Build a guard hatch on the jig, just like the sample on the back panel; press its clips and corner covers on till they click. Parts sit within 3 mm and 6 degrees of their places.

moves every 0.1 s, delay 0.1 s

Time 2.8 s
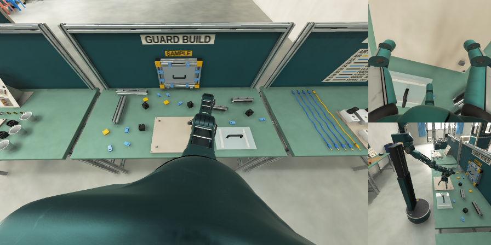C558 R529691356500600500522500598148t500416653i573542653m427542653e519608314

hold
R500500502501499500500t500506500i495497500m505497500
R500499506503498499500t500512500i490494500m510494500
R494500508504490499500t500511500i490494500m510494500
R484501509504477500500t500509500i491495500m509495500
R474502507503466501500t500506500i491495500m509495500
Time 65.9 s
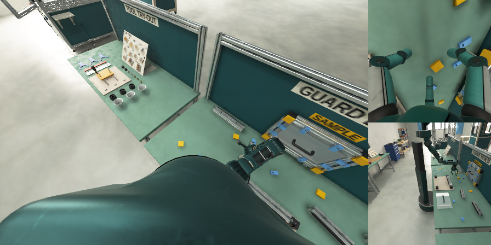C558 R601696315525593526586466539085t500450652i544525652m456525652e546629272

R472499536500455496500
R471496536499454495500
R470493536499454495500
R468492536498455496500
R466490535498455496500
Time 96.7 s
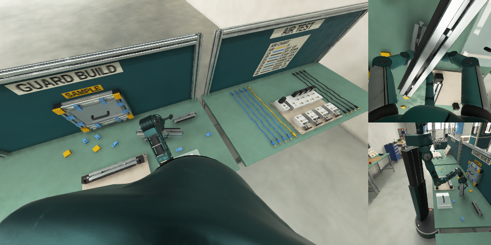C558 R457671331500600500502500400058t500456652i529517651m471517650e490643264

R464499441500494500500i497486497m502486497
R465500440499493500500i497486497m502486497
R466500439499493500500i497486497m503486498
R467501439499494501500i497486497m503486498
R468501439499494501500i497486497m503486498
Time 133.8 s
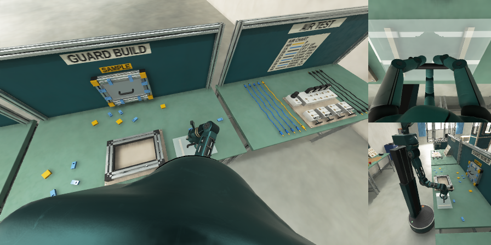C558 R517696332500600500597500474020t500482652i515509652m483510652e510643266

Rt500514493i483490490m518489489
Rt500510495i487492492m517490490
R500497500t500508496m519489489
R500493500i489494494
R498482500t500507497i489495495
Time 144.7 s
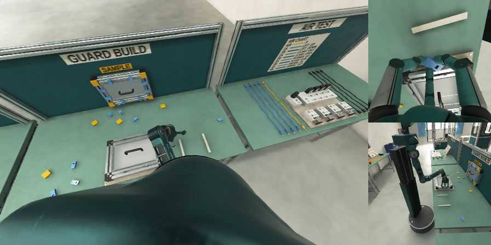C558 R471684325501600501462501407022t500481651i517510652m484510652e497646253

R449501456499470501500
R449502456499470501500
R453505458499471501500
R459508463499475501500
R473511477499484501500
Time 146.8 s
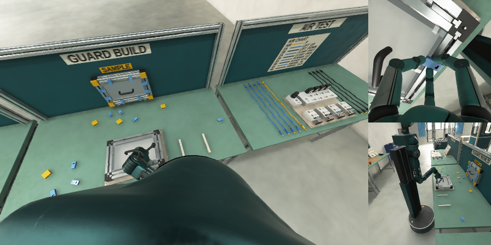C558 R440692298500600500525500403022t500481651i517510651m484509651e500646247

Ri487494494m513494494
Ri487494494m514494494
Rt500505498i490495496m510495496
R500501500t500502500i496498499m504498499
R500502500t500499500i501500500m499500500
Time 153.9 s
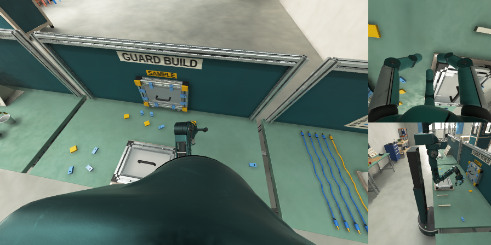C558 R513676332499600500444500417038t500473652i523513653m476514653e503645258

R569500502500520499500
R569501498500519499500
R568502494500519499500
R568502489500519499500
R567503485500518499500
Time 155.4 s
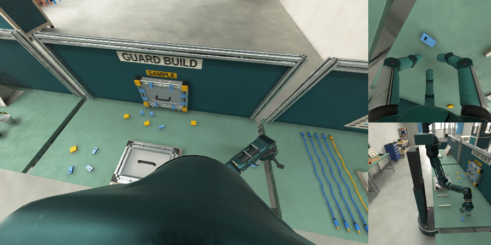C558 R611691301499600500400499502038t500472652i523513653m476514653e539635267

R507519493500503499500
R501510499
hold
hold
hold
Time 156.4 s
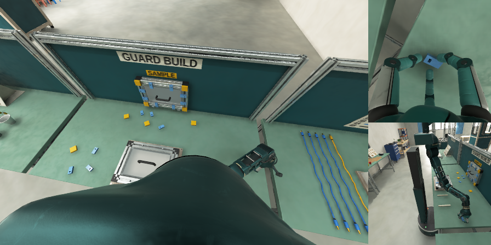C558 R615704298500600500400500506038t500472652i523513653m476514653e540634267

R500502500
hold
hold
Rt500505500i495497500m506497500
Rt500511500i490494500m510494500
Rt500503499i496498498m504498498
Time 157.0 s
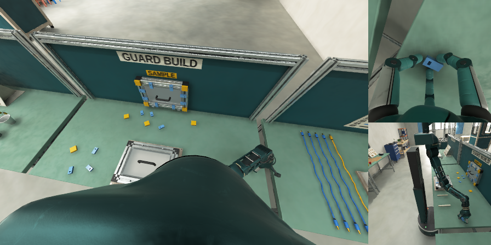C558 R615705298501600500400501506028t500478652i519511653m481511653e540634267

Rt500506498i491495496m509495496
Rt500509496i487493493m513493493
Rt500510496i486492493m514492493
R500497500
R500491500
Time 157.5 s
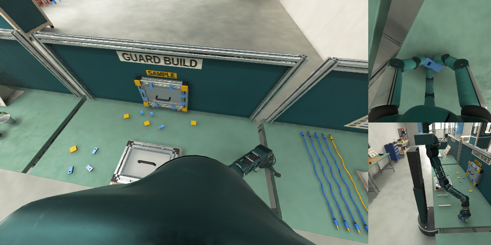C558 R614705298500600500400500506022t500481651i517510651m483510652e540634267

R492480503500497500500i487493494
R479469509500493500500
R463466514500489500500
R448471518500486501500
R438479521500483501500
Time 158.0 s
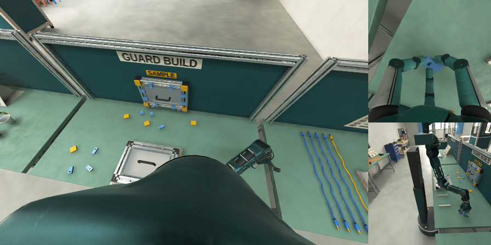C558 R603692302501600500400501495022t500481651i517510652m483510652e532638265

R435486521500482501500
R434491519500482501500
R433493518500481501500
R433495517500481501500
R433497515500482501500
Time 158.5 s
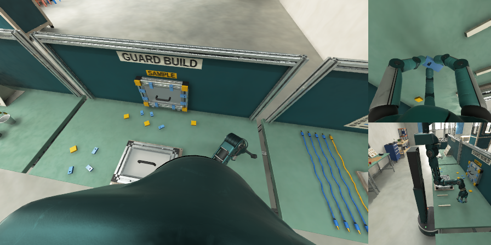C558 R565685313501600500409501459022t500481651i517510652m483510652e510645255

R431498513500482501500
R431499512500481501500
R431500511500481501500
R431501509500481501500
R431501508500481502500
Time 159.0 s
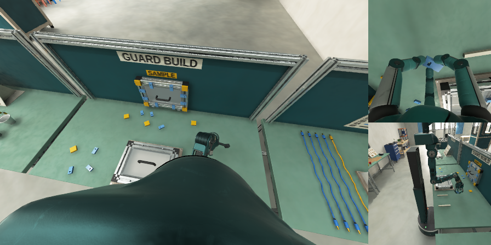C558 R528684319502600500428502431022t500481651i517510652m483510652e502646245

R430501506500481502500
R430500505500481501500i486494494m514493494
R430501503500481501500i486494494m514493494
R430501502499481502500i486494493m514494493
R430502502499480502500i486494493m514494493
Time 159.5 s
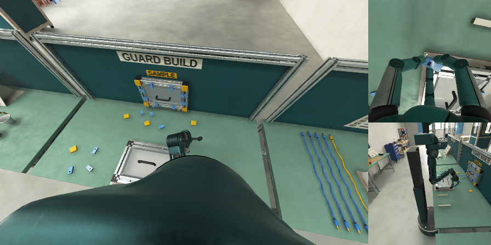C558 R492685321501600500456501410022t500481651i517510652m483510652e502646245

R432503501500480501500i486494493m514494493
R437506499500482501500i486494493m514494493
R452508499500486501500t500507497i486494493m514494493
R472510499500492502500i486494493m514494493
R489509500i486494493m514494493
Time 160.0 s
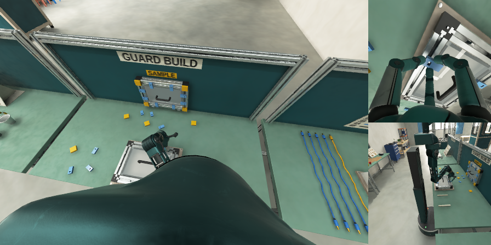C558 R465687320501600500482500402022t500481651i517510652m483510652e499646250

R497505500500499501500i486494493m514494493
Ri486494493m514494493
Ri486494493m514494493
Ri486494493m514494493
R500500501i486494493m514494493
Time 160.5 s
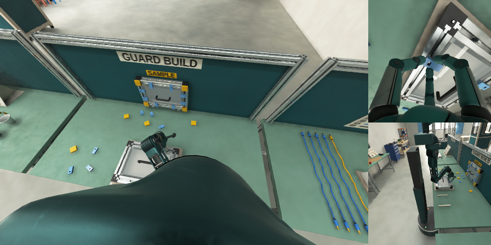C558 R463689320500600500483500401022t500481651i517510652m483510652e498646251

R500500502500501500500i486494493m514494493
R501501502i486494493m514494493
R501502501i486494493m514494493
R500503500i486494493m514494493
R500504500i486494493m514494493
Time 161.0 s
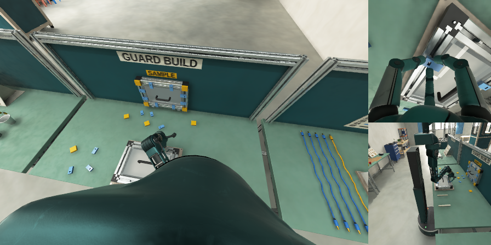C558 R463690321500600500483500402022t500481651i517510652m483510652e498646251

R500504500i486494493m514494493
R500504500i485494493m514494493
R500503500i485494493m514494493
Ri485494493m514495493
Ri485494493m514495493
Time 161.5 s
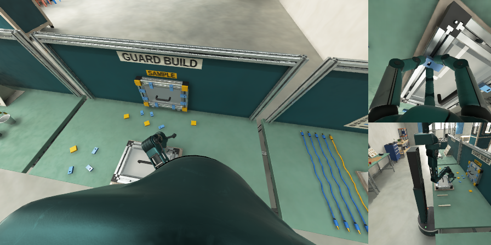C558 R463692321500600500483500402022t500481651i517510652m483510652e498646251

Ri485494493m514495493
Ri485494493m515495493
R500501500t500504499i492497497m508497497
R500503500t500501500i499500500m501500500
Rt500499500i501500500m499500500
Rt500498500i501501500m499501500
Rt500498499i501501499m499501499
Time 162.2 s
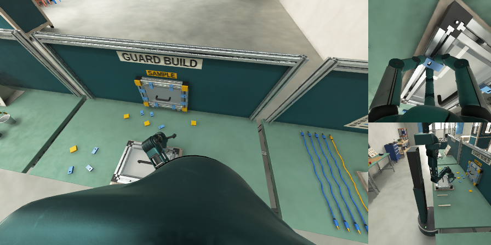C558 R463692321500600500483500402026t500480652i518511652m481511652e498646251

Rt500497500i502501500m498501500
R500497500t500496500i505503500m495503500
R500491500t500496501
R502489501t500497501
R507492502t500498501
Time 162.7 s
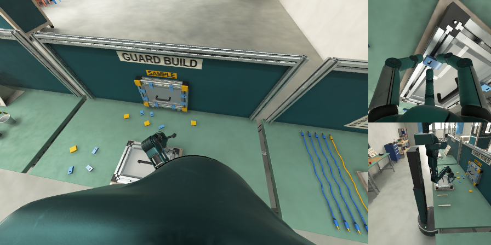C558 R464690321500600500483500402036t500474652i523513652m477513652e498646251

R512497503
R516500504t500499500
R514503504
R507505502
R501507500
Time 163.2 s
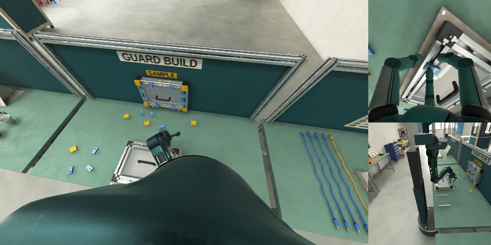C558 R470690323500600500483500402038t500473652i524514652m476514652e499646250

R500507499
R500507500
Rm499501502
Rm498501503
hold
R502506500
R502503500t500493500i505503500m491505503
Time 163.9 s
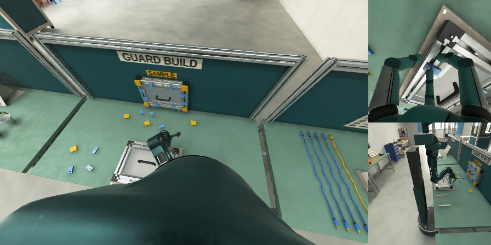C558 R469690323499600500483500401037t500473652i524514652m478513651e499646250

R502498500t500490500i509505500m486508503
R502493502t500491500m484509503
R504489505500501499500m486508502
R512488514500504500500m498501499
R524490528500507500500m504498498
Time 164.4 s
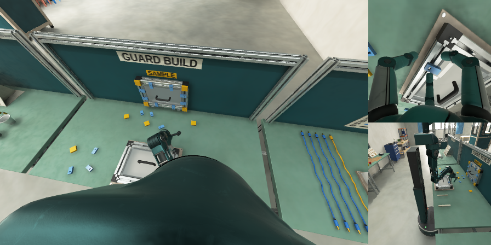C558 R471687324500600500481500402062t500463652i532519652m462522654e499646252

R534492540500509500500
R539496546500510500500
R541498549500511499500m502499500
R541499549501511499500
R541501548501511499500
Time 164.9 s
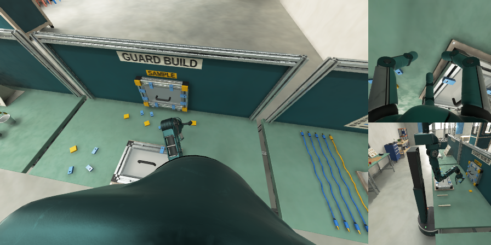C558 R490684347500600499464499407059t500463652i533519652m467519652e497642270

R542503548501511500500
R541507548501511500500
R540512547501510499500
R534518541501509499500
R525524531501507499500
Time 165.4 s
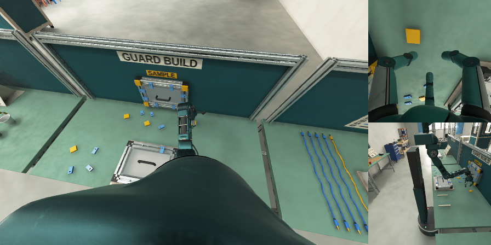C558 R510687370499600499448499414058t500462652i533519652m468519652e502634289

R515524519501504499500
R507519509501502500500
R501512503
hold
R499501500501500499500
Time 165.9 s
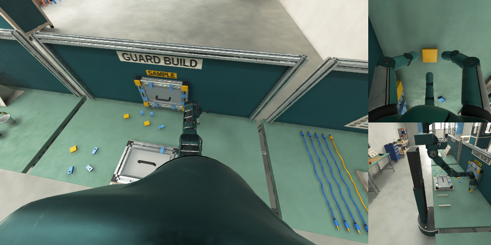C558 R518698379499600499442499419058t500462652i533519652m468519652e505626301

hold
hold
R500509499
R499518499
R500519499
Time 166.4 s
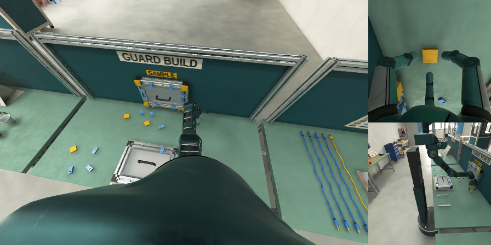C558 R518701379500600500442500419058t500462652i533519652m468519652e505625302

R500514500
R500508500
hold
hold
Rt500503500i498499500m502499500
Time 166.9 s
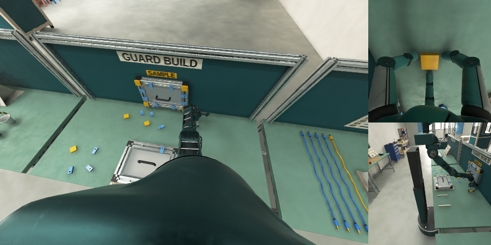C558 R518706379500600500442500419058t500462652i533519652m468519652e505623303

Rt500508500i493496500m507496500
Rt500512500i490494500m510494500
Rt500501500i498499500m502499500
Rt500504498i494497498m506497498
Rt500508497i489494496m509495496
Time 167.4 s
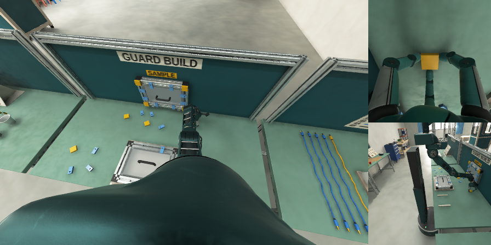C558 R518705379500600500442500419044t500469652i527516652m475514652e505623303

Rt500512496i487492495m512493495
R500495500t500510497
R500488499t500511496i487492495
R497477495
R494469488500501500500i487492495
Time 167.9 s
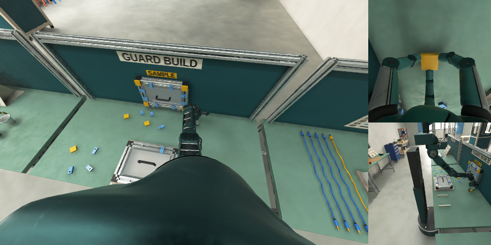C558 R517700378500600500442500419038t500471652i526515652m480512650e504627299

R487466477i487492495
R481469464
R475476452499501500500
R471484444499502500500
R468492440499502501500i487491495
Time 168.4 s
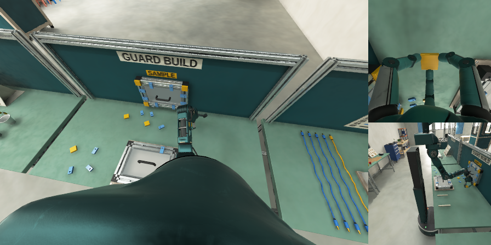C558 R507686358501600501440501420038t500471652i526515652m480512650e500640278

R468498439499502501500i487491495
R468501440499502500500i487491495
R469503441499502500500i487491495m507496498
R470505444i487491495
R474508450499502500500i487491495
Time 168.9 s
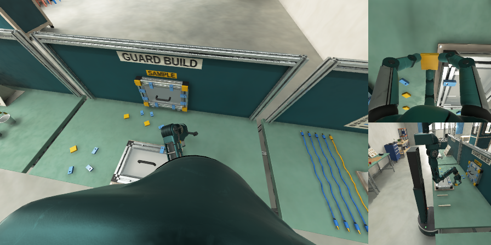C558 R490686326500600501438501422038t500471652i525515652m480512651e500646252

R483510467i487490495
R492511485i488490495m507495497
R497507496i488490495
R499503499498500501500i488490495m507495497
Ri488490495m507495497
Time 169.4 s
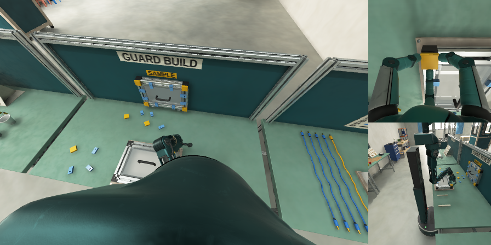C558 R485690317500600500437500423038t500471652i525515652m480512651e502646245

Ri488490495m507495497
Ri488490494m507495497
R500501500501500500500i488489494m507495497
R500501501501500501500i488489494m507495497
R500502501i488489495m507495497
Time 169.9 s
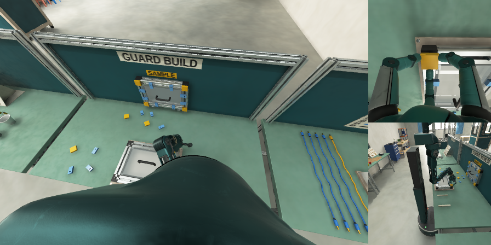C558 R485690317499600500437500423038t500471652i525515652m480512651e502646245

R500503501i488489495m507495497
R500504500i488489495m507495497
R500503500i488489494m507495497
R500503500i488489494m507495497
R500503500i488489494m506495497
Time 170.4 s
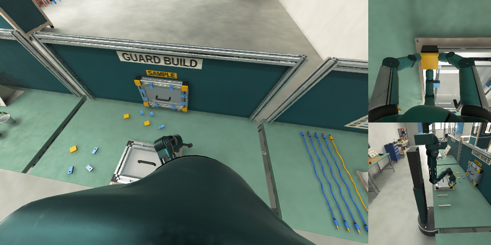C558 R485692317499600500437500423038t500471652i525515652m480512651e502646245

Ri488489494m506495497
Ri488489494m506495497
R500500500i489488494m506495497
Ri489488494m506495497
Rt500508498i491491496m505496498
R500501500t500503499i497497499m502499499
R500502500t500499500i501500500m499500500
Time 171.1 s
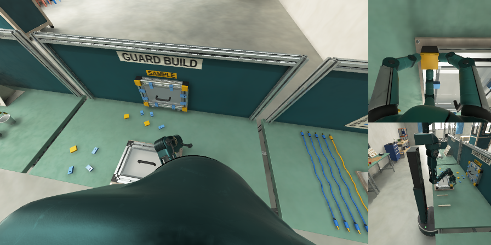C558 R485692317499600501437500423039t500470652i526515652m480512651e502646245

Rm499501500
Rt500498500i501501500m498501500
Rt500498500i502501500m498501500
R500500500t500494500i505503500m493504500
R500494500t500494500i507504500m492505501
R500488501t500497500i507504500m492504501
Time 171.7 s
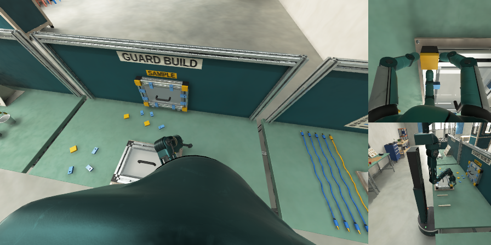C558 R485692317499600500437500423052t500464652i531518652m473516651e502646245

R498490507t500499500i502501500
R496495513
R494499518500499499500
R493501521
R495504514500500499500
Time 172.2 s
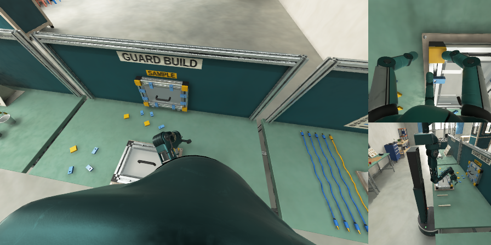C558 R483689324500600501437500422058t500463652i533519652m469518652e499646252

R498506505
R500506499
R500507499i499499501
R500507500
Ri499500502
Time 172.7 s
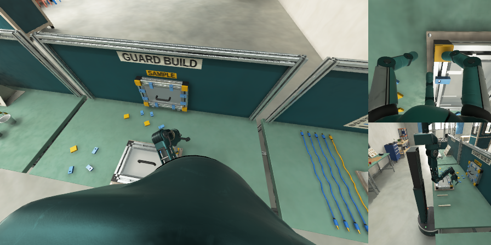C558 R482690326501600500437500422057t500463652i532519651m469518652e498646255

hold
Ri499500503
Rt500502500i499500502m501499500
R500501500t500508500i495497501m506496500
R499495501t500507500i494497501m505497500
R497490505501498501500t500503499i495497499m504498499
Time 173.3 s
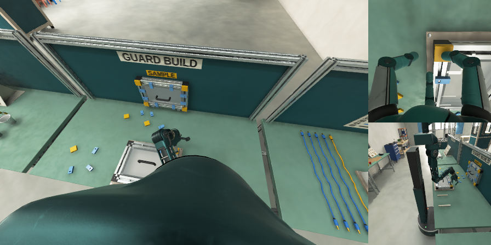C558 R482690326501600499437500422050t500468652i531518652m472516652e498646254

R493487511501495500500t500507498i490494497m509495497
R483489525501489500500t500511497i486492495m514492495
R472492540500482500500t500502501i499499501m501499501
R465495551500477500500t500499501i501501502m498501502
R462499557500475501500t500496502i505503503m494504503
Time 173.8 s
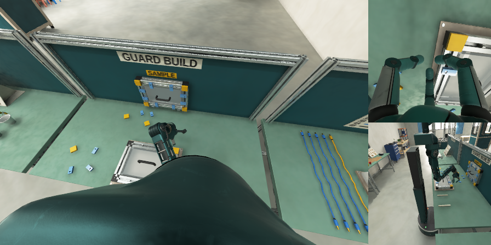C558 R473685339501600500454500411030t500476651i520512650m481511650e491643269

R461505558500474501500t500498501m497502502
R463511555501476501500
R471520544501480501500
R479528531501486501500
R489527517502492501500
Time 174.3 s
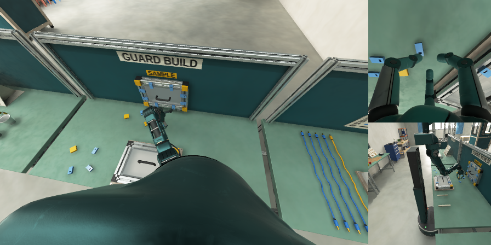C558 R455691366501600499495499400038t500473652i523513652m476514653e481630290

R495520507
R499511501
hold
R501500499500500500500
hold
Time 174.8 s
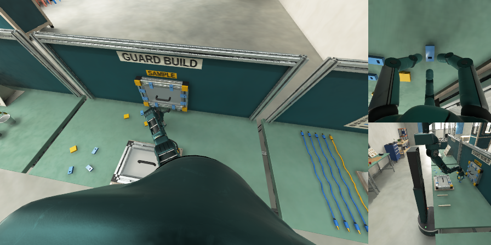C558 R453698369500600500499500400038t500473652i523513652m476514653e480629292

hold
R500510500
R499518500
R499518499
R500514500
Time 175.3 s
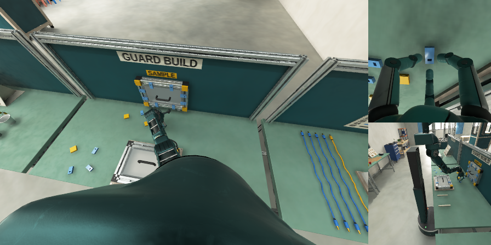C558 R453703369500600500499500400038t500473652i523513652m476514653e479627294

R500508500
hold
hold
hold
Rt500505500i496498500m505497500
Rt500511500i491495500m510494500
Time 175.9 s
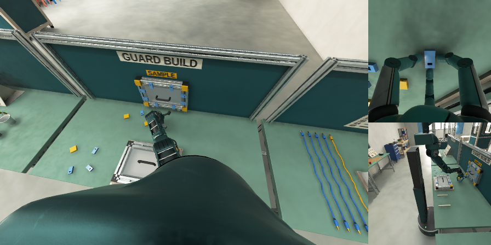C558 R453705369500600500499500400037t500473652i523513652m476514653e479627294

Rt500503499i497498499m504498498
Rt500506498i492495497m509495496
Rt500509496i487493494m512493494
Rt500511496i487492494m512493495
R500497500
